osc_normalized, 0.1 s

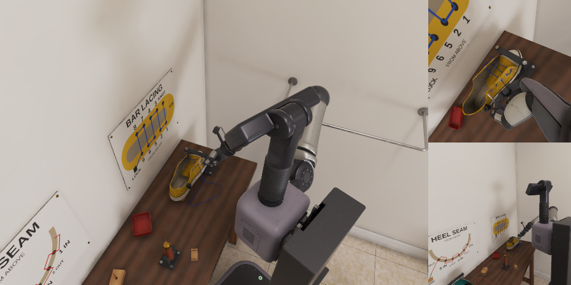R 408 -78 159, 16 92 -36, 50 -39 -78, 0, tips 15 33 90, 16 44 92, 5 38 53, -8 36 46. Base. Camera -161 426 1098, 48 -49 -73, -71 -71 0

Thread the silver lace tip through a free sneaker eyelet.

[-0.002, -0.031, -0.015, -0.184, 0.045, -0.038, 1.00, 0.000, 0.000, 0.000, 0.000, 0.000, 0.000, 0.000, 0.000, 0.000, 0.000, 0.000, 0.000, 0.000, 0.000, 0.000]
